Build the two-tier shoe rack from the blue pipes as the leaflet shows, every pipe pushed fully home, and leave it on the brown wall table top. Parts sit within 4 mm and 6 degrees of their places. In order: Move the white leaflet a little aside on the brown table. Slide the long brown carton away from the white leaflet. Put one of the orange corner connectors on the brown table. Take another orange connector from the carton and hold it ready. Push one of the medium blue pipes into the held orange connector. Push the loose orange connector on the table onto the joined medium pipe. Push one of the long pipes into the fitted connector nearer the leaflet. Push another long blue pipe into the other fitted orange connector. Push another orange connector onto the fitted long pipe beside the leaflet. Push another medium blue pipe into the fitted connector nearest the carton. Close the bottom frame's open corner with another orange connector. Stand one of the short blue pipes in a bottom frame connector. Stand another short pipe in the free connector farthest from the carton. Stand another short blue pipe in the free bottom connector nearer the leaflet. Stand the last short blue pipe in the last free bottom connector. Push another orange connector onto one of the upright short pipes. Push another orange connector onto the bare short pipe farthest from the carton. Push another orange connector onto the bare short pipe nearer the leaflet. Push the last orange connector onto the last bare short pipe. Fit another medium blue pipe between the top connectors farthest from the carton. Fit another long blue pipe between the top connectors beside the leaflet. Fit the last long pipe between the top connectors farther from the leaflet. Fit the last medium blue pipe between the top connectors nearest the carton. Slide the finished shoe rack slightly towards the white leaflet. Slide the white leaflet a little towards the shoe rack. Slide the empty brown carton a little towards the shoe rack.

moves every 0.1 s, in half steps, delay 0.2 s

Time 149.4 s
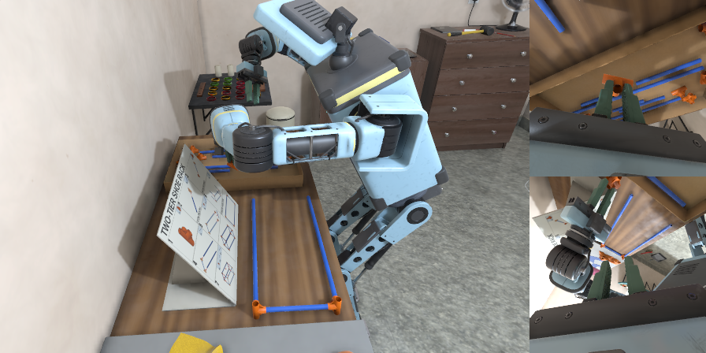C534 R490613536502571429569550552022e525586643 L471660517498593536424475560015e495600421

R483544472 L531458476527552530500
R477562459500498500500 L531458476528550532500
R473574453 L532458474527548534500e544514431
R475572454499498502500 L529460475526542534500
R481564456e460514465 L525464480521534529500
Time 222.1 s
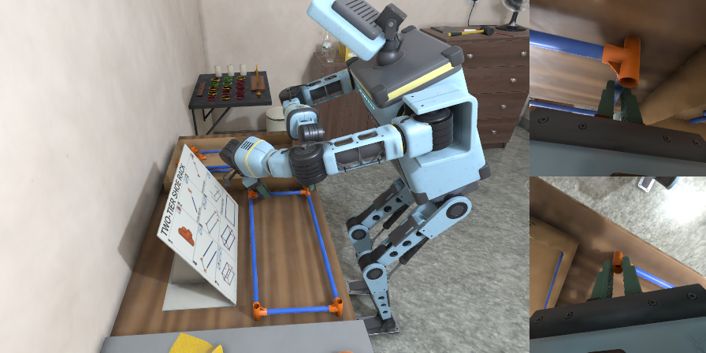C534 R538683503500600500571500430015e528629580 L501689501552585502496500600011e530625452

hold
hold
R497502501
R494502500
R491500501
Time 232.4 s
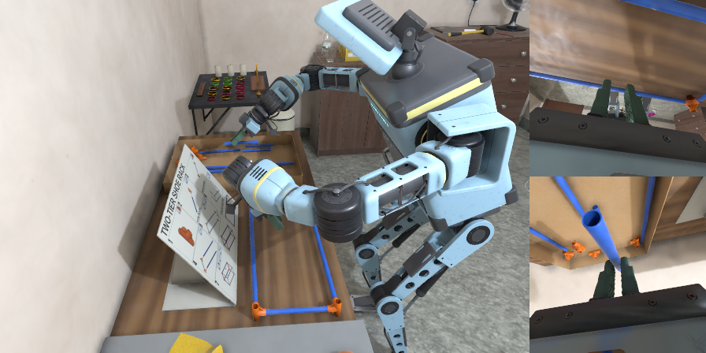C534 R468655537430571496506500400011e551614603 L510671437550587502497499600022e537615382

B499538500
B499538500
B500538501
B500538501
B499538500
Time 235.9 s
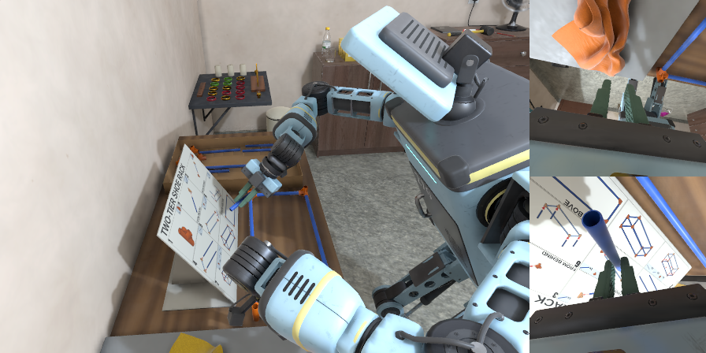C534 R480658446433572483571556457011e543607528 L521654345549587503496499600022e555600296

R519506445538448513500 L500500500
R519504445538446513500e478474462
R520504443536446512500e479470460
R520506443535448514500e480472458
R519506445537448516500
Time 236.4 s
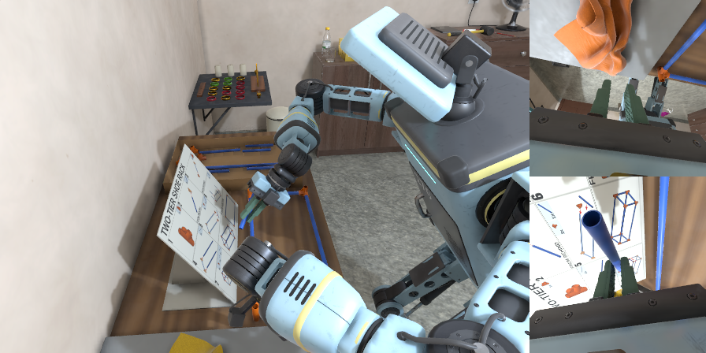C534 R485659431435572476570569519011e537601518 L521654345549587502496499600022e555600296

R519504445537448516500
R520504443535448516500
R520504443534448517500
R521506446535446520500e489464446
R521506446535448520500e490464443
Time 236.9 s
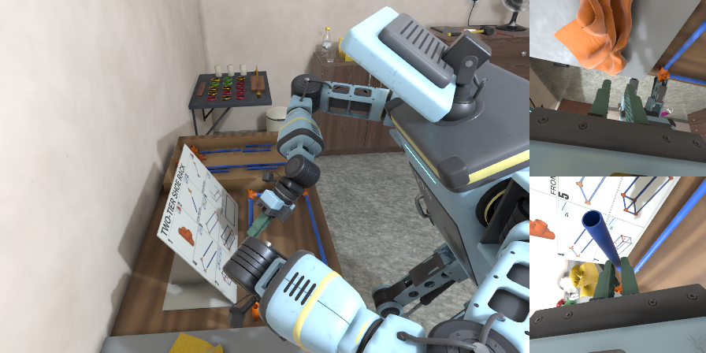C534 R491661415438572469536562570011e532594505 L521654345550587502496499600022e555601296

R520504443535448520500e492472443
R520506443534448522500e493470440
R519504445534448524500
R519504445534450524500
R520502443531450525500
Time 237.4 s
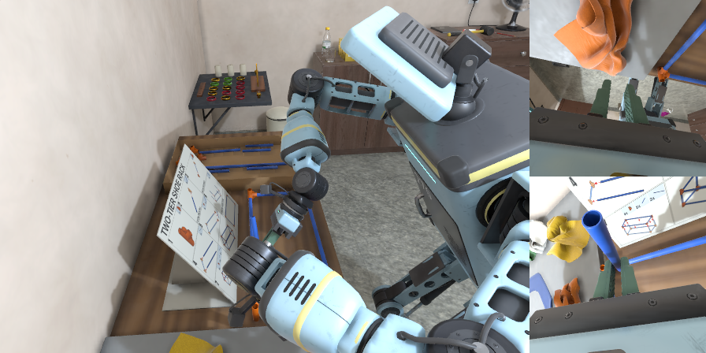C534 R496662400440571462483535592011e530585488 L521654345550587502496499600022e555601296

R522504444531448525500
R521504446532448528500
R519506445532450528500e516470427
R519506445532452529500e515480435
R520504443532450529500e509500450
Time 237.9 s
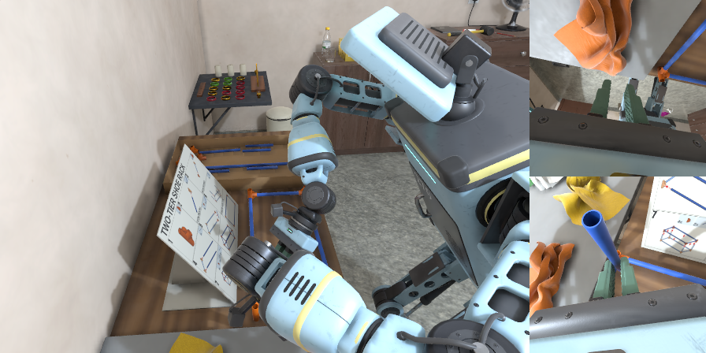C534 R501664386443569456440502580011e531580474 L521654345550587502496499600022e555600296

R520508448530452529500e503518460
R514522463520466521500e495532479
R508534479510482513500e490544494
R504526491504492506500e492534499
R501508498e497510501
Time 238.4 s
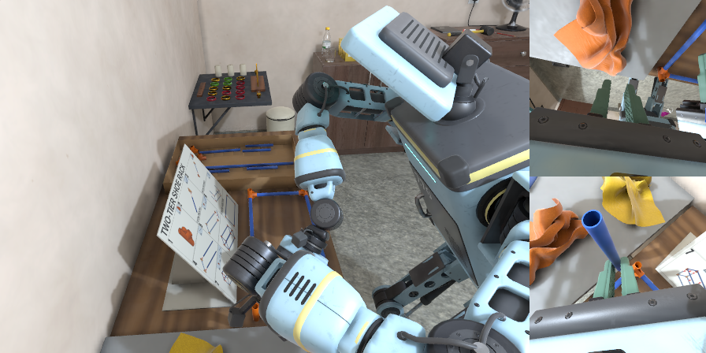C534 R506669373445567450418467546011e533583461 L521654345550587502496499600022e555600296

Re500500500
hold
R497502501
R484502507502500501500
R469504514e492512521
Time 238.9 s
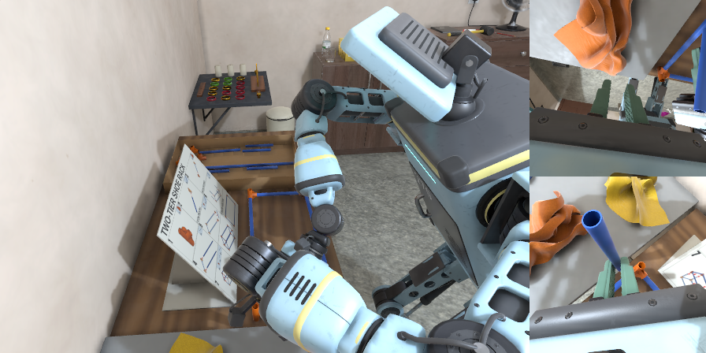C534 R506670373445567450417466545011e532585461 L521654345549587502496499600022e555600296

R461504517e488526530
R461506517e490524526
R464504516
R469504514501500503500
R482500508
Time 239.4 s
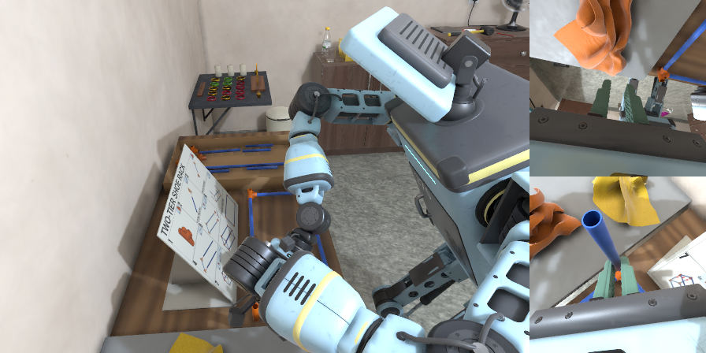C534 R496671377445567451417466545011e530589467 L521654345550587502496499600022e554601296

hold
hold
hold
R502508501501500498500
R502516501499500497500
R502514501
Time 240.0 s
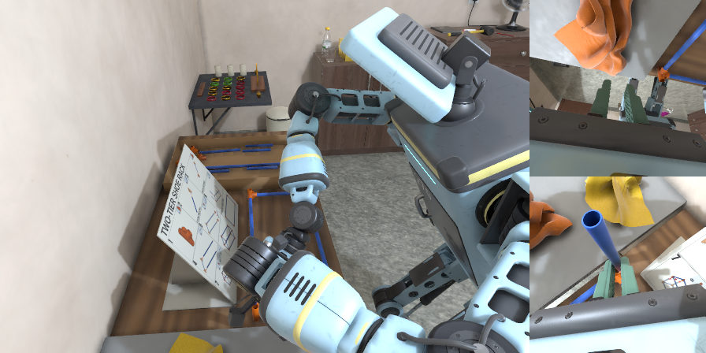C534 R494671378444567451418464544011e530589467 L521654345549587502496499600022e555601296

R500508500
R500508500
R501508498
hold
R503500499
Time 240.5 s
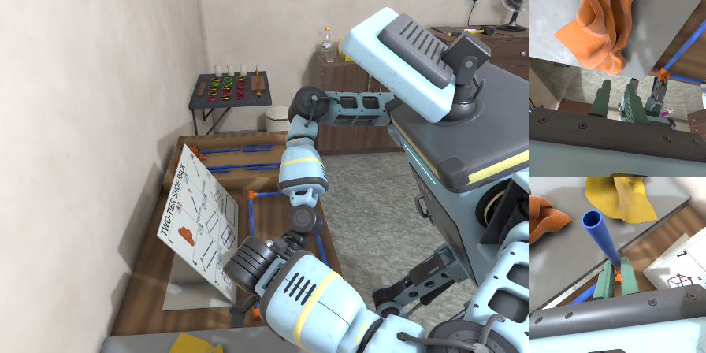C534 R494675378445567451417466545011e530592467 L521654345549587502496499600022e555601296

R503500499
R503500499499500497500
R499502502494500487500e497508514
R494500504489500479500e494514532
R490500505485500473500
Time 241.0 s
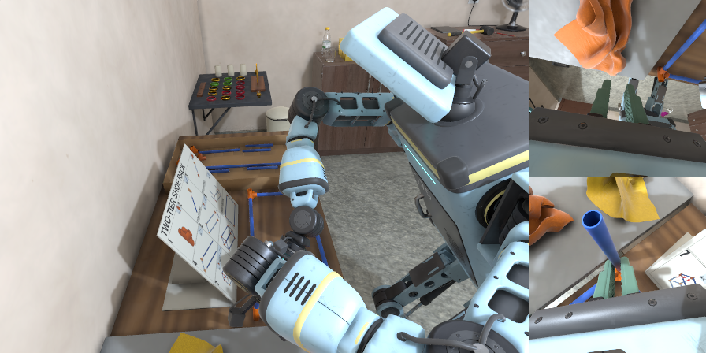C534 R494675378448569450416470545011e529593469 L521654345549587502496499600022e555600296

R490502505485500473500
R490500505486498475500
R492500503487498478500
R495502502491500486500
hold
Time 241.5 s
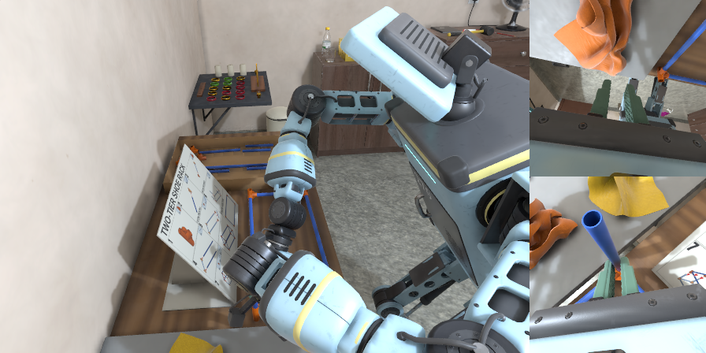C534 R492675379465572440412497547011e529592473 L521654345549587502496499600022e555600296

hold
hold
R503506503
R504510506
R503510503
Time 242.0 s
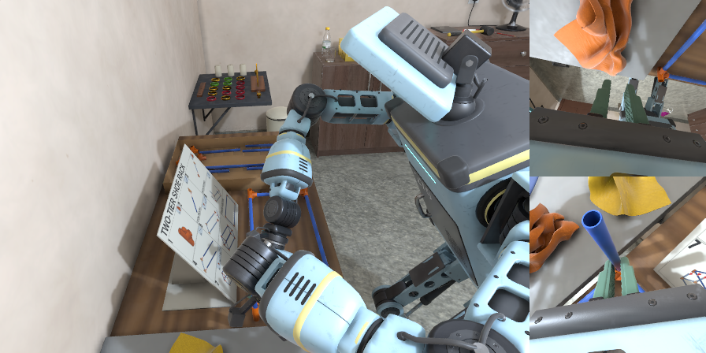C534 R492676379467572439412500547011e529592473 L521654345549587502496499600022e555600296

R500508500
R500508500
R500506500
hold
hold
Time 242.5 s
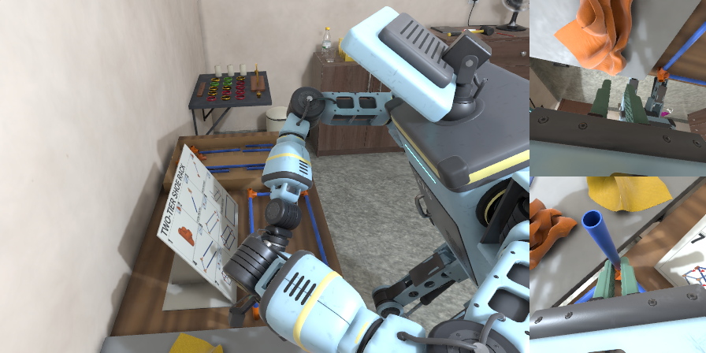C534 R492678380467572439412500547011e529594474 L521654345549587502496499600022e555600296

R500502500
R500500500503500499513
hold
R500500500500500500500
hold
R501498503
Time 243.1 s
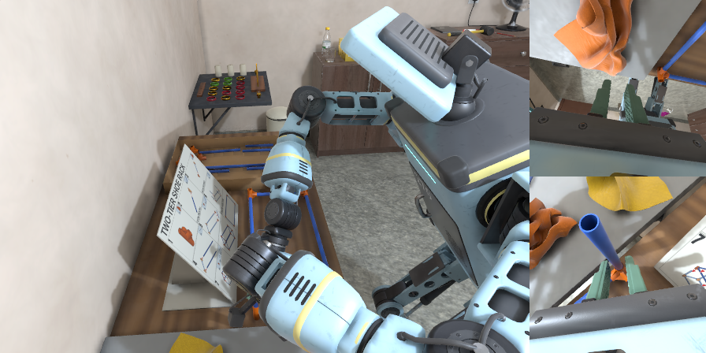C534 R492678379467572439412500547024e529594474 L521654345550587502496499600022e555600296

R506482511
R513466522
R516460532499504497500
R513462539498510495495
R506474556495522485500
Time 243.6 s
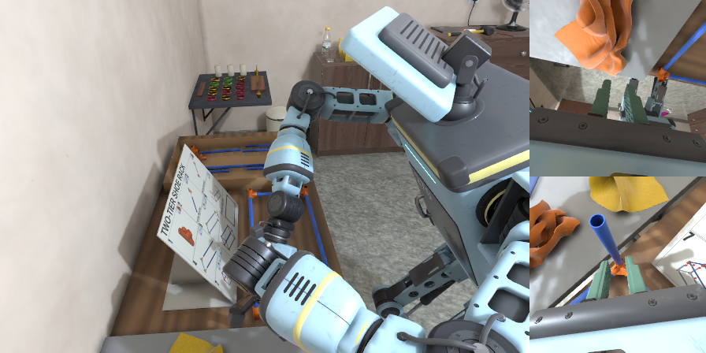C534 R495672384467572439413500549024e529589480 L521654345549587502496499600022e555600296

R502486574490534477500
R498496587487546472500
R494502592486552469500
R492506591484554468500e520526587
R494506592482554469500e525522580
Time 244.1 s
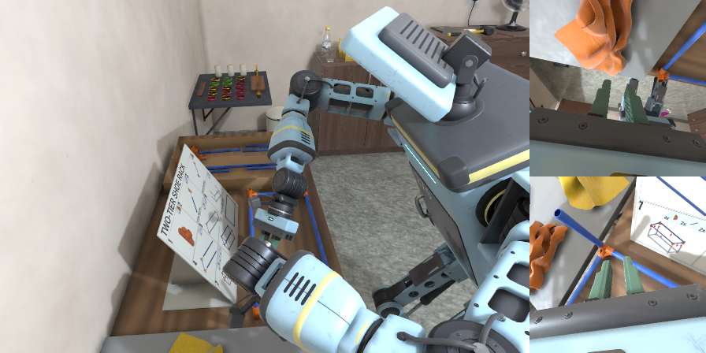C534 R495668405462574445437523574019e532591502 L521654345549587502496499600022e555600296

R494506594481554471500
R494506594481556471500
R494506592481556471500
R494504592480556475500
R494506594479556477500e547518567
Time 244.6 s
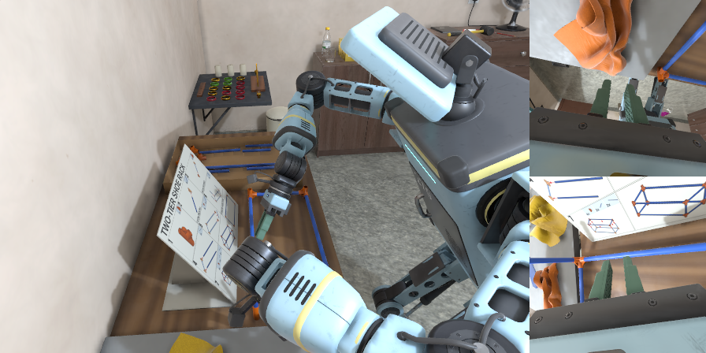C534 R493669430456577454492548587019e541599524 L521654345549587502496499600022e555600296

R492506593479556477500
R492504591476556478500
R494504592476556480500
R494504594475556482500
R494504594475556482500e554506544
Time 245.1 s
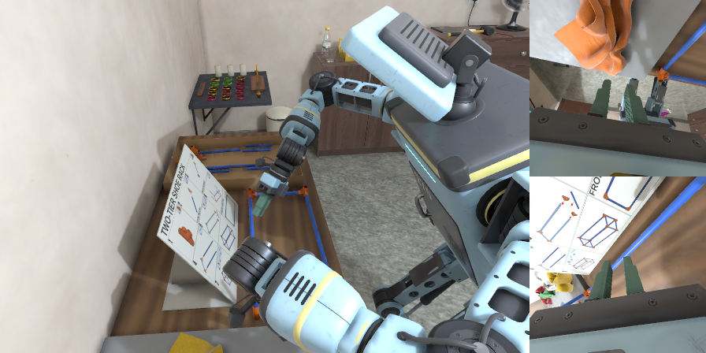C534 R492670456449578463547561564019e555604542 L521654345550587502496499600022e555600296

R494504594474556484500
R494504592473556485500
R494504592473556487500
R492502593473556487500
R494504594470556488500
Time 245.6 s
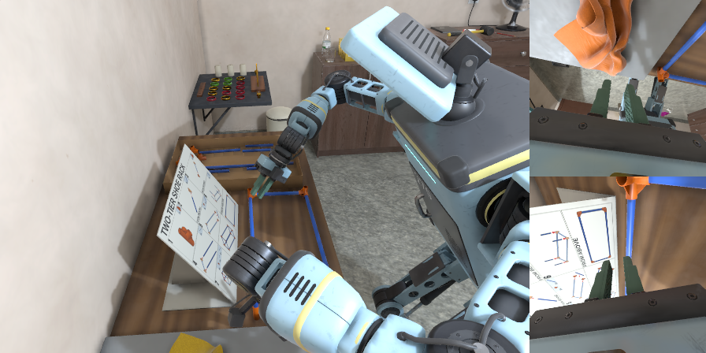C534 R490671482443577472578562512019e571607553 L521654345549587502496499600022e555600296

R494504594469556490500
R494502594469556492500
R494502592469556492500
R494504594468556494500
R494502594467556496500
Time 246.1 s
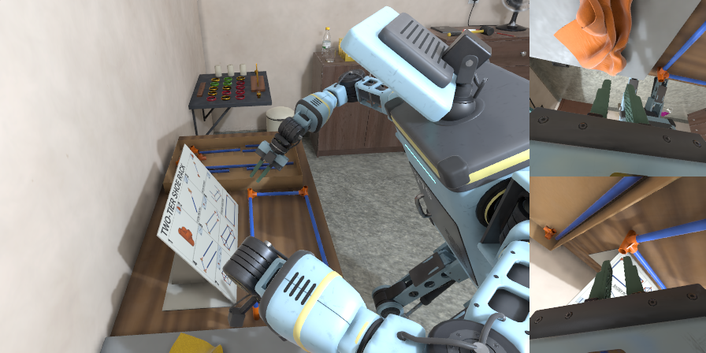C534 R488672508438576481574548452019e585608559 L521654345549587502496499600022e555600296

R496504593467554498500
R494502592466554500500
R494502594464554499500
R494502594463554501500
R495506590465550501500
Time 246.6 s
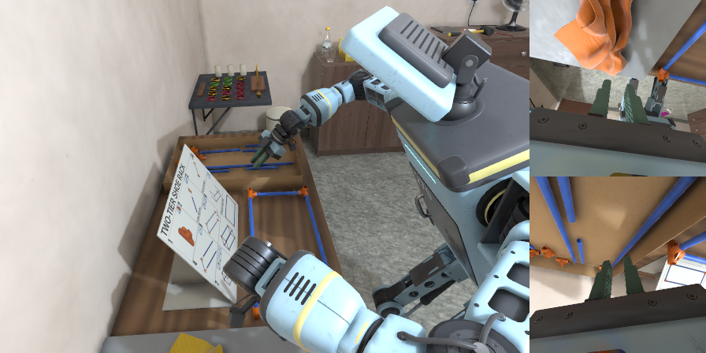C534 R487673534433573491537523410019e593607561 L521654345549587502496499600022e555600296

R495512580469544503500
R497526552480530503500
R500538523491514501500
R500528506e487498499
Re494498498
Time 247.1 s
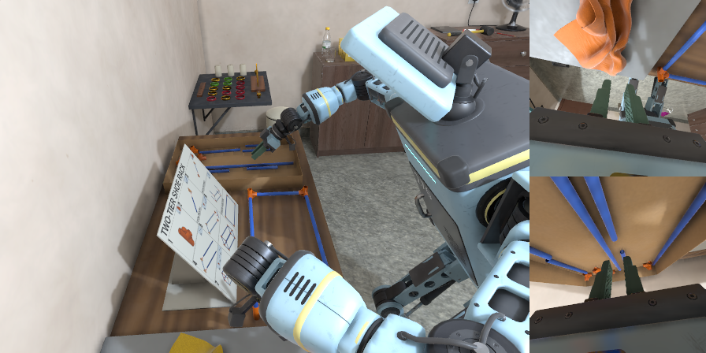C534 R486678551429571497505500400019e596608562 L521654345549587502496499600022e555600296

hold
hold
hold
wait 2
R501522496
R504544495500498500500
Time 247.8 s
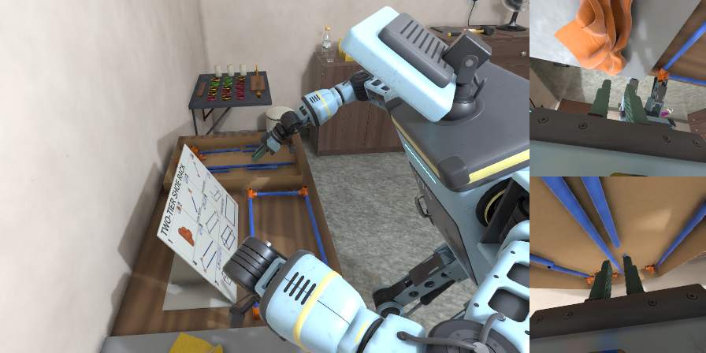C534 R486680551429571497504500400019e594608562 L521654345549587502496499600022e555600296

R504544495
R501534498
R501530498
R500526500
R500516500
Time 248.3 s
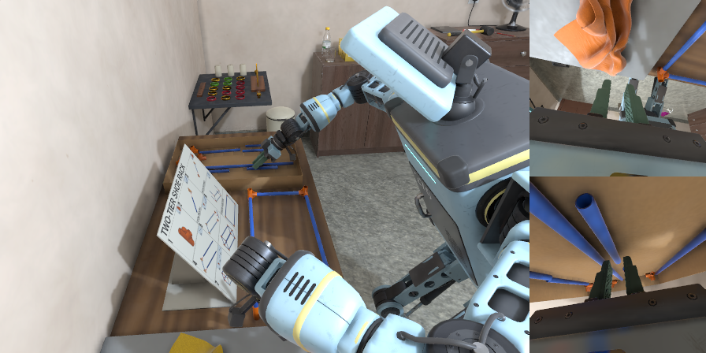C534 R486689550429571497505500400019e592611561 L521654345549587502496499600022e555600296

hold
R502510501499500497481
hold
hold
R503510499501500498500
